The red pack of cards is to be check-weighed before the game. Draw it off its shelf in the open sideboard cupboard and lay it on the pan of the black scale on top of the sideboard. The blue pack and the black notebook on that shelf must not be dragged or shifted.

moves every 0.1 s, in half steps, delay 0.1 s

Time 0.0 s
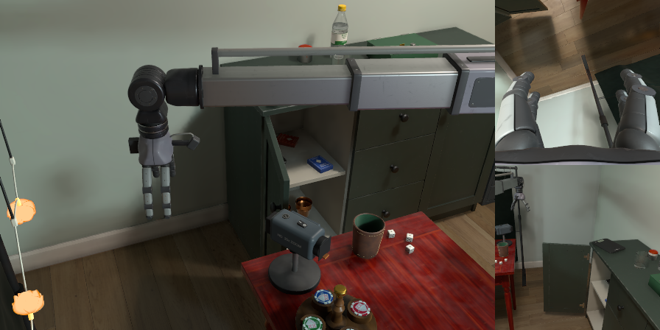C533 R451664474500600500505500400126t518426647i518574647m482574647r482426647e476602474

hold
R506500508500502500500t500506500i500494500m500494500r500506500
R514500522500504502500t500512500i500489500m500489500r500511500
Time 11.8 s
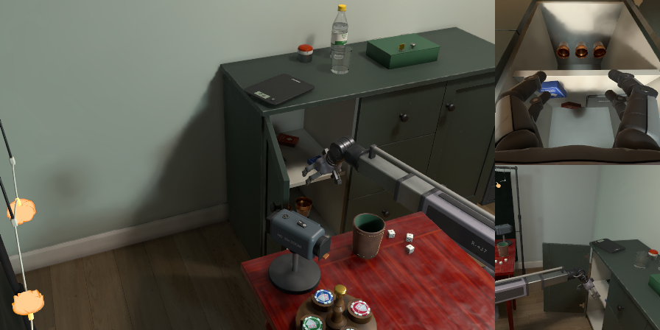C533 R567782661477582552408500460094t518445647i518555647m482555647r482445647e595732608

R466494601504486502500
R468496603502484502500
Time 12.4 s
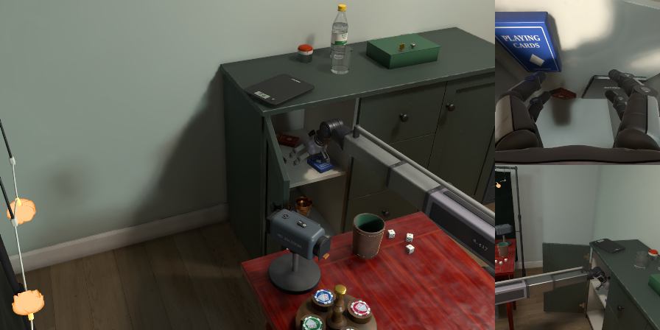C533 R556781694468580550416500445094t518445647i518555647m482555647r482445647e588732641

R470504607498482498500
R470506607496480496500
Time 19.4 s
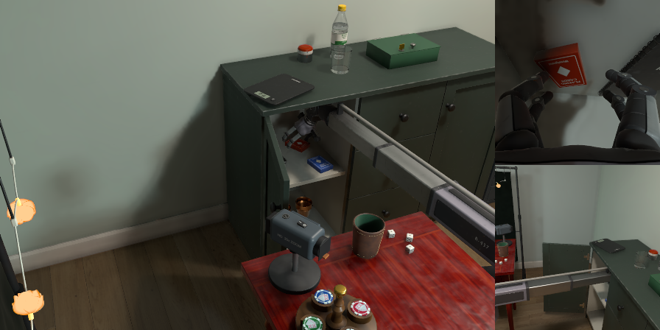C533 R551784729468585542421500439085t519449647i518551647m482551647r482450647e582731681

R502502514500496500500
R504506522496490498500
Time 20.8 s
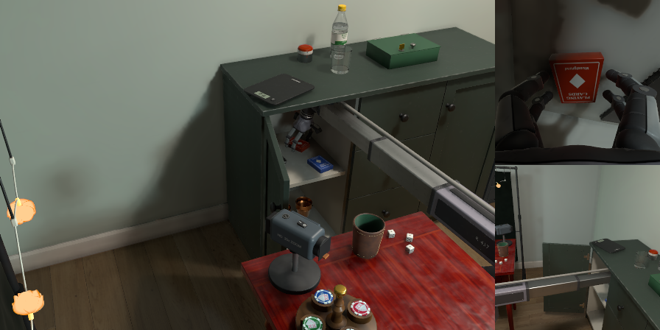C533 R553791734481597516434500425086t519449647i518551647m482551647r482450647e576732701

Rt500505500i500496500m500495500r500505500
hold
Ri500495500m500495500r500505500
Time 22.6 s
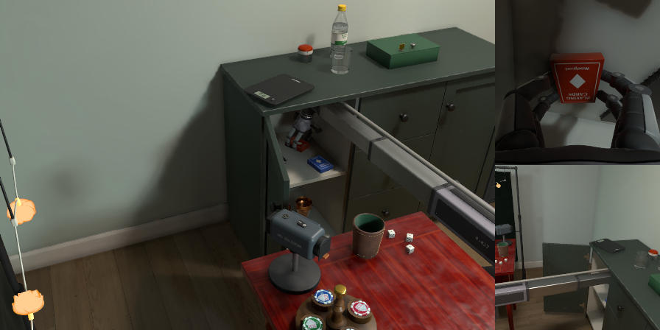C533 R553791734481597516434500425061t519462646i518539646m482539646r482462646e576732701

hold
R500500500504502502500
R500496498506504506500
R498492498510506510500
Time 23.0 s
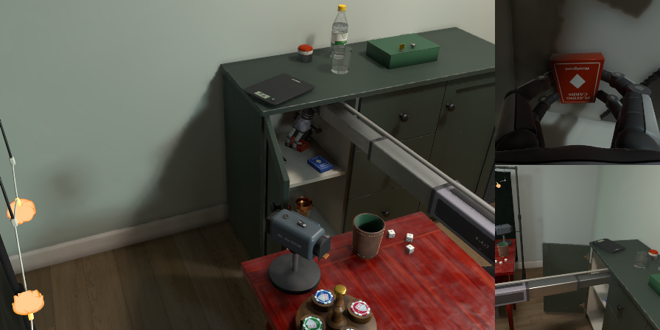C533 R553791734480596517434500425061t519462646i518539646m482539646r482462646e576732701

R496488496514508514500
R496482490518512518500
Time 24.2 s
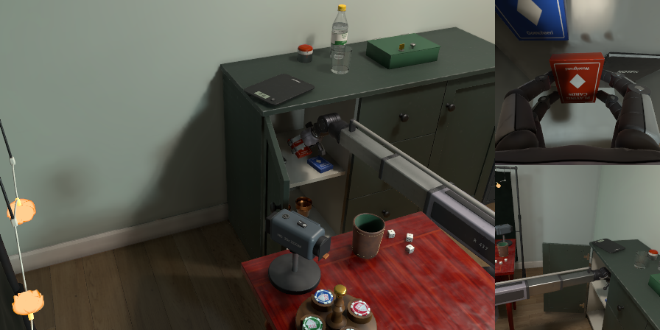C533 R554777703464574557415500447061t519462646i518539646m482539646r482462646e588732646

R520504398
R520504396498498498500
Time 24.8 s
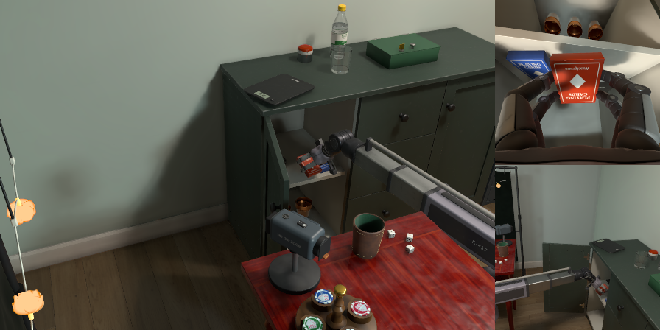C533 R560778670464575555416500446061t519462646i518539646m482539646r482462646e596732614

R522508400494496496500
R520508404494498496500
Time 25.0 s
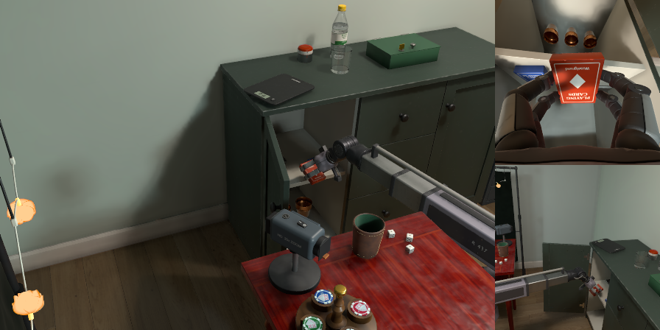C533 R563779658464577553417500444061t519462646i518539646m482539646r482462646e598732604

R518508410494498496500
R515506432
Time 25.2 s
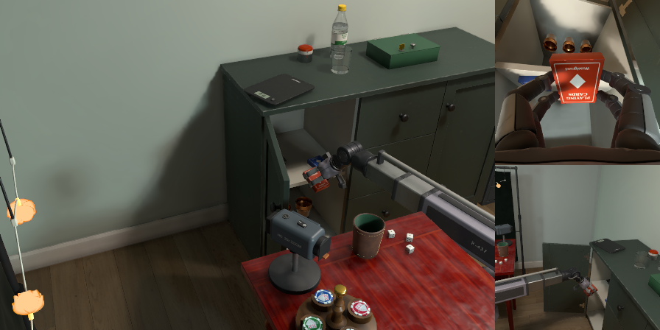C533 R565780647465578552417500444061t519462646i518539646m482539646r482462646e601732595

R509504456498498498500
R504502478
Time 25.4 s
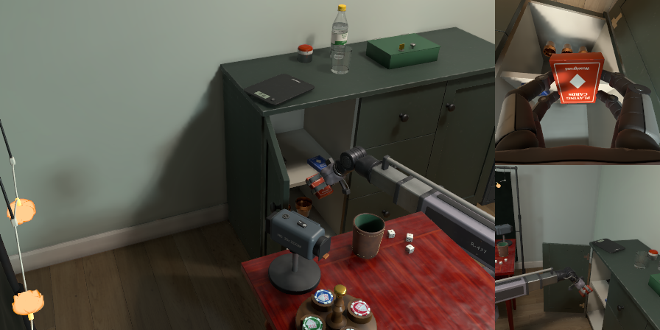C533 R567780639465579550418500443061t519462646i518539646m482539646r482462646e602732588

R502500494
R500500500498500500500
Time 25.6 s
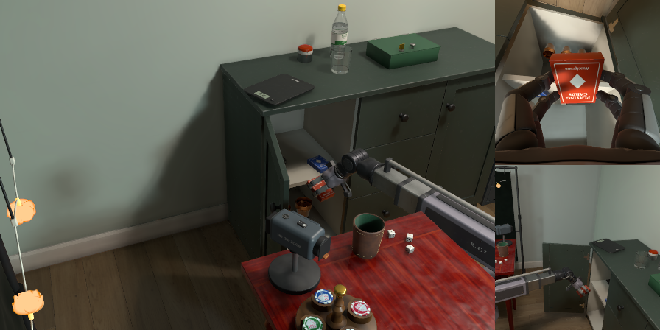C533 R567781636466580550418500443061t519462646i518539646m482539646r482462646e603732585

hold
hold
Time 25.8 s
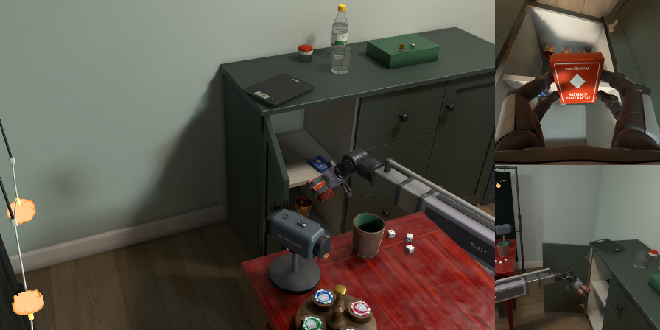C533 R567781636466580549418500443061t519462646i518539646m482539646r482462646e603732585

hold
R500498500
R500490500
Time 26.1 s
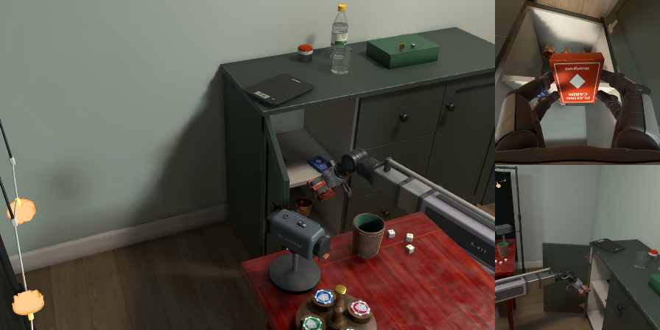C533 R567781636466580549418500443061t519462646i518539646m482539646r482462646e603731586

R500482500e502484498
R500476500e502478498
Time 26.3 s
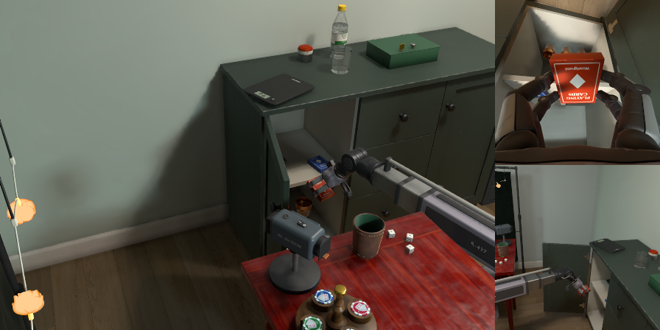C533 R567780636466580549418500443061t519462646i518539646m482539646r482462646e603731586

R500470500e502472498
R502464500e502466498
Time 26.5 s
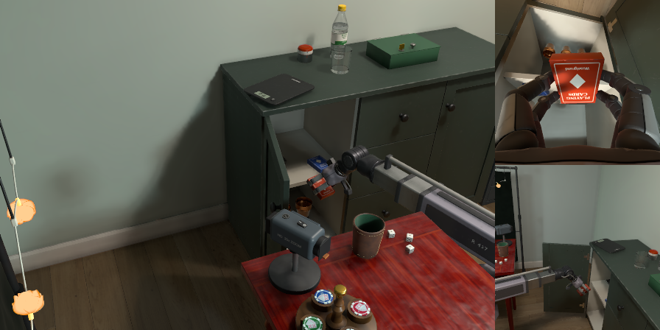C533 R567778636466580549418500443061t519462646i518539646m482539646r482462646e603728586

R502458500e502460498
R500452500e502456496
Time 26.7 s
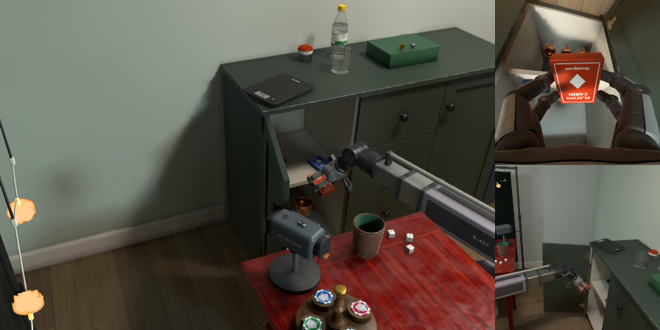C533 R567774636466580549418500443061t519462646i518539646m482539646r482462646e603724586

R500446500e502454494
R500440500e506456492
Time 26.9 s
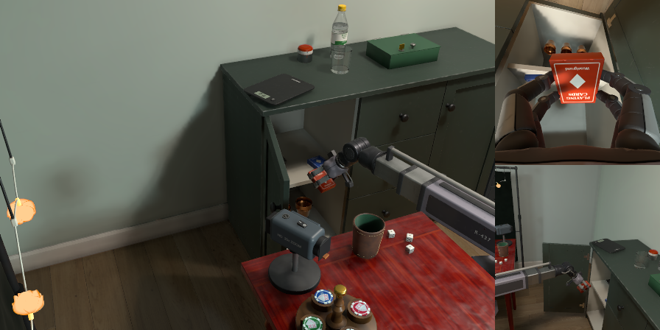C533 R567769636465580549418500443061t519462646i518539646m482539646r482462646e603720586

R500444500e504456494
R500444500e502456496
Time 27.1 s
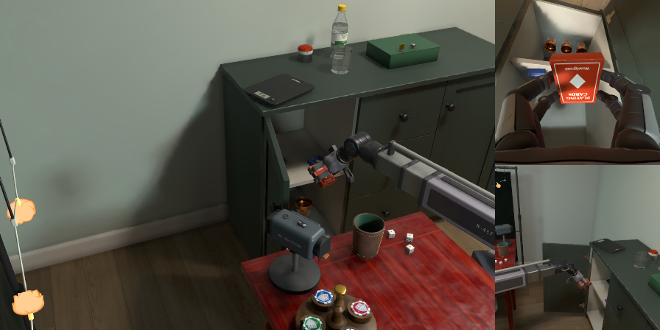C533 R567763636465579550418500443061t519462646i518539646m482539646r482462646e604715585

R500448500e500456498
R500448500e500456498
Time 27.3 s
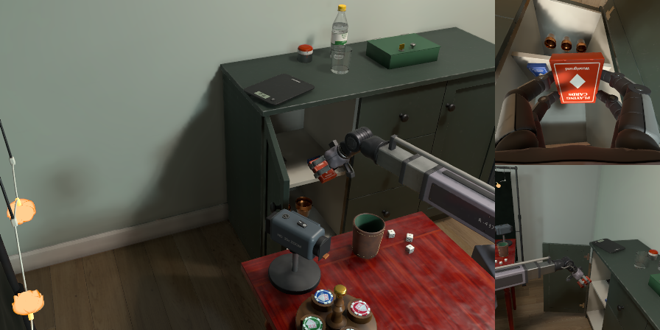C533 R567758636465579551418500443061t519462646i518539646m482539646r482462646e604710585

R500448500e500456498
R500446500e502456498
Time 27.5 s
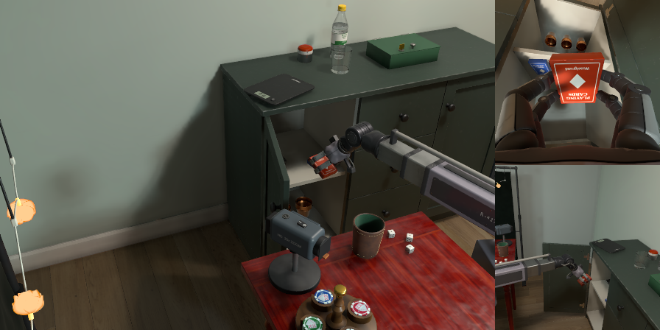C533 R567753636465579550418500443061t519462646i518539646m482539646r482462646e604705585

R500446500e502456498
R500448500e502456498
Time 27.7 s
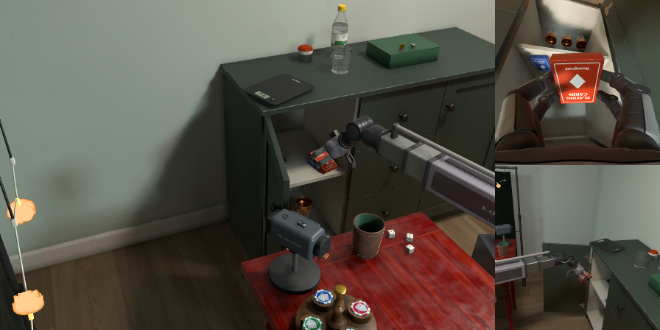C533 R567748636465579550418500443061t519462646i518539646m482539646r482462646e604700585

R500448500e502456498
R500448500e502456498
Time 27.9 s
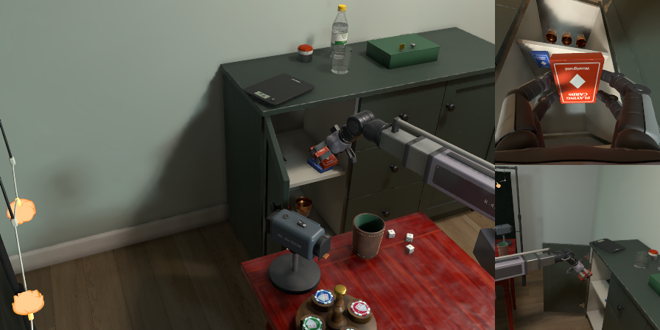C533 R567743636465579550418500443061t519462646i518539646m482539646r482462646e604694585

R500444500e502456496
R500444500e502456496
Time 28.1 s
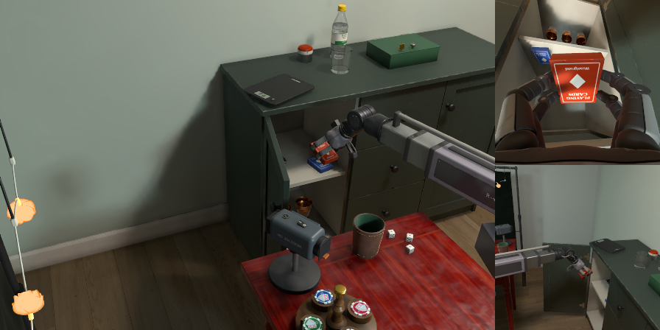C533 R567738636465579550418500443061t519462646i518539646m482539646r482462646e604690585

R500448498e500456498
R500448500e500456498
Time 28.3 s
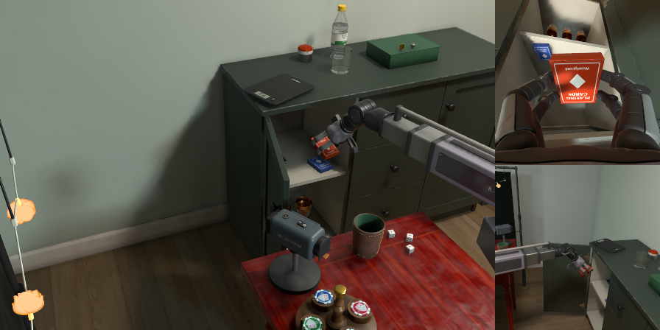C533 R567733636464578551418500443061t519462646i518539646m482539646r482462646e604685585

R500448500e502456498
R500446500e502456498
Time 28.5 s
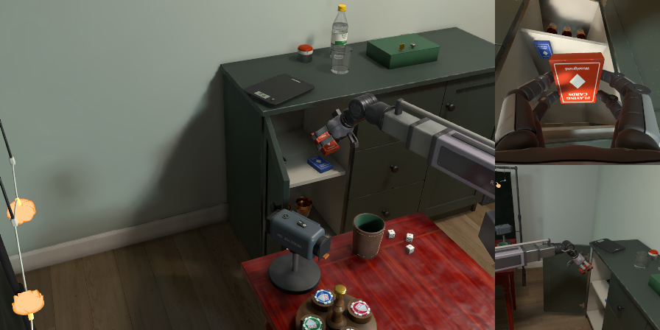C533 R567728636465579550418500443061t519462646i518539646m482539646r482462646e604680585

R500446500e502456498
R500448500e502456498
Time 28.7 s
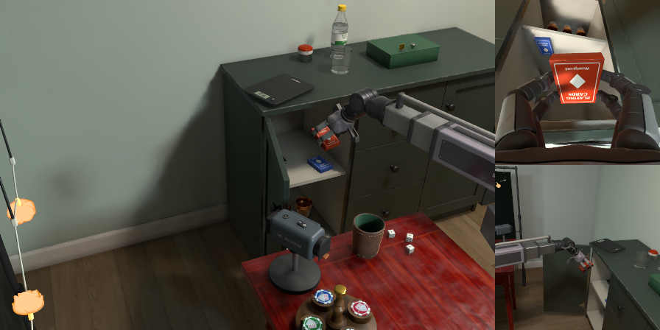C533 R567723636465579550418500443061t519462646i518539646m482539646r482462646e604675585

R500448500e502456498
R500448500e502456498
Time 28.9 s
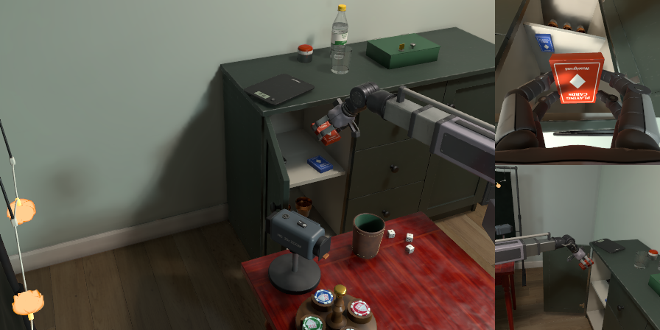C533 R567718636465579550418500443061t519462646i518539646m482539646r482462646e604670585

R500446500e502456498
R500448500e502456498
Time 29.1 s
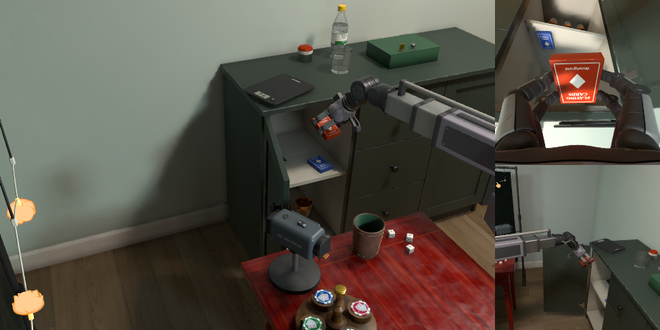C533 R567713636465579550418500443061t519462646i518539646m482539646r482462646e603665585

R502448500e502456498
R500448500e502456498
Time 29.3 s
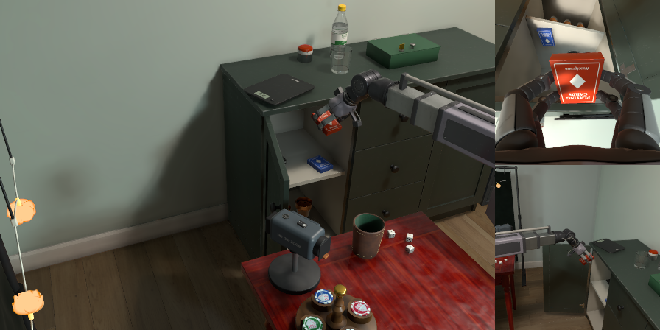C533 R567708636465579550418500443061t519462646i518539646m482539646r482462646e604660585

R500446500e502456498
R500446500e502456498
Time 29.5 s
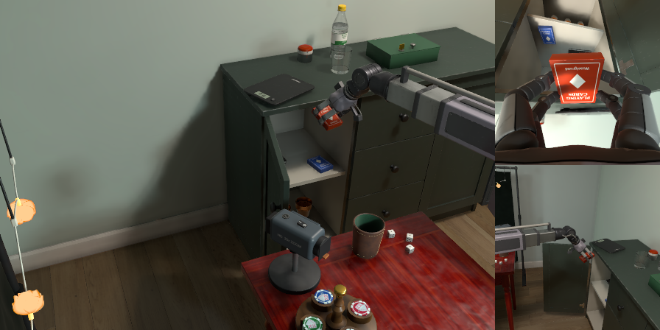C533 R567703636465579550418500443061t519462646i518539646m482539646r482462646e604655585

R500448500e502456498
R500446500e500456498
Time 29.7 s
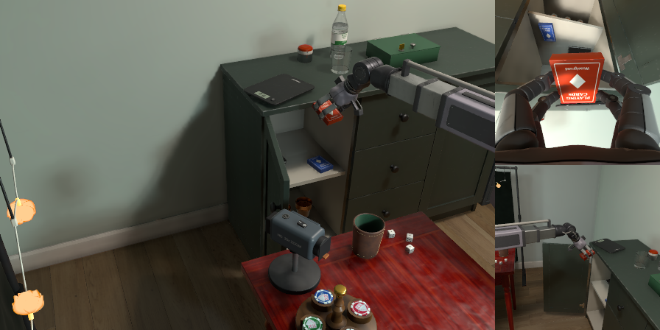C533 R567698636465579550418500443061t519462646i518539646m482539646r482462646e604650585

R500448500e500456498
R500452500e500456500
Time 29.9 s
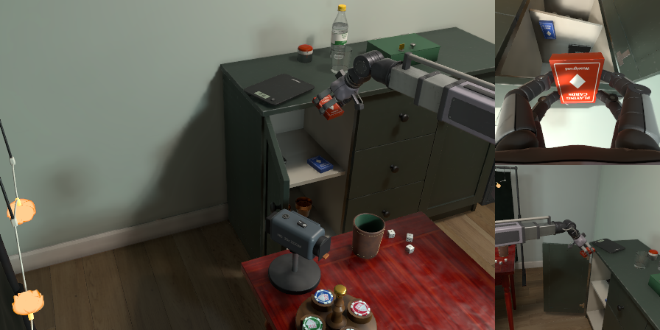C533 R567693636465579550418500443061t519462646i518539646m482539646r482462646e604645585

R500460500e498456504
R500468500e498464502
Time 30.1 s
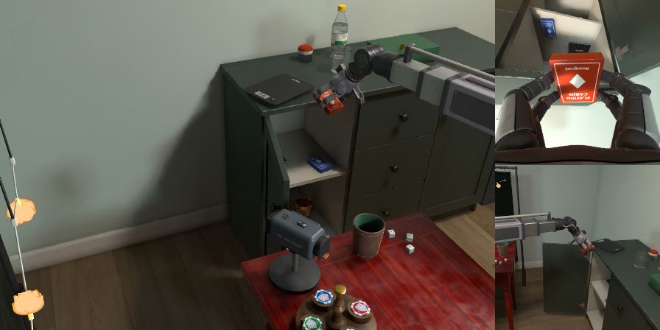C533 R567688636465579550418500443061t519462646i518539646m482539646r482462646e603640585

R500476500e500476500
R500486498e502486498
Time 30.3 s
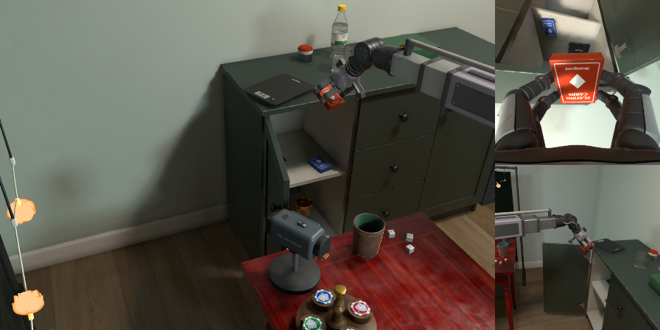C533 R567685636466580549418500443061t519462646i518539646m482539646r482462646e603635586

R500492498
hold
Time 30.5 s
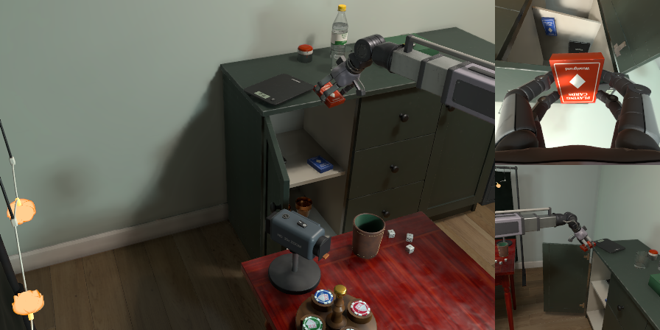C533 R567683636466580549418500443061t519462646i518539646m482539646r482462646e603634586

hold
hold
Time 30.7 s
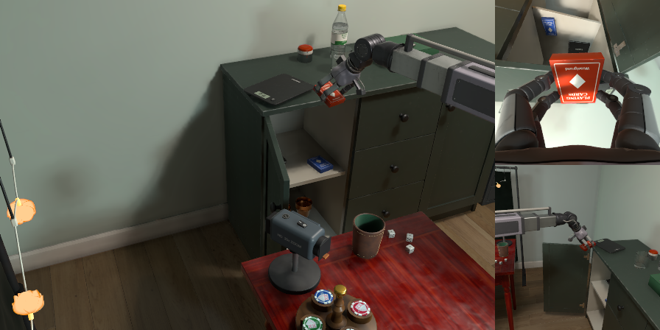C533 R567683636466580549418500443061t519462646i518539646m482539646r482462646e603633586

R490500514
R477502530500498500500
R459504551498496498500
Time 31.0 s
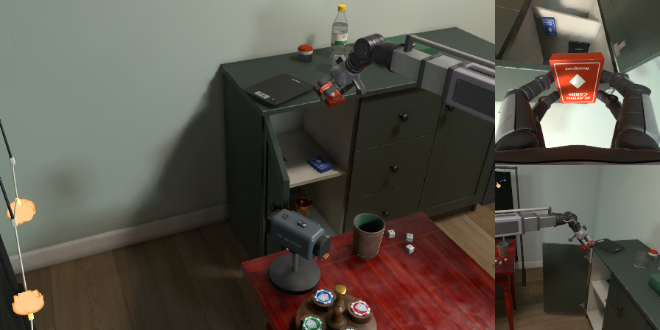C533 R566682637466580549418500443061t519462646i518539646m482539646r482462646e602633587

R443504567498496498500
R436502577498496498500
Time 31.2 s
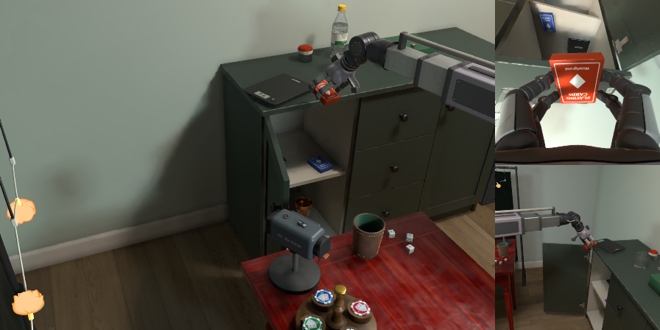C533 R562683642465581548419500442061t519462646i518539646m482539646r482462646e598633592

R432504583498494498500
R432504583498494500500
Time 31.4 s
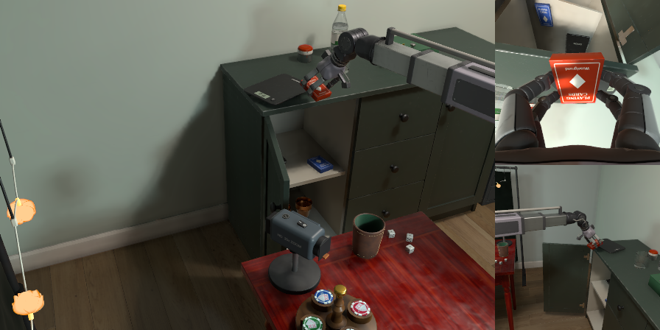C533 R555683650465581547420500440061t519462646i518539646m482539646r482462646e591633601

R430502583498494500500
R430504583498494498500
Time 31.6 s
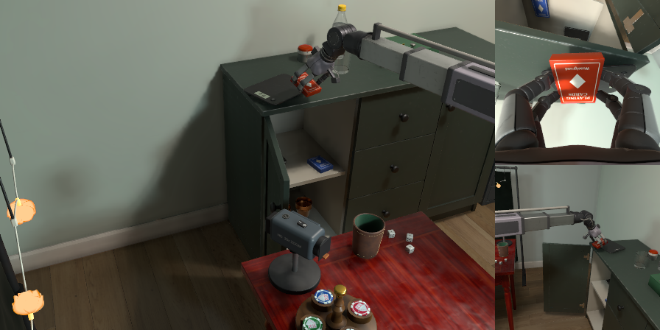C533 R548684660465582545421500438061t519462646i518539646m482539646r482462646e584633611

R434508581494496494500
R443520569488496488500
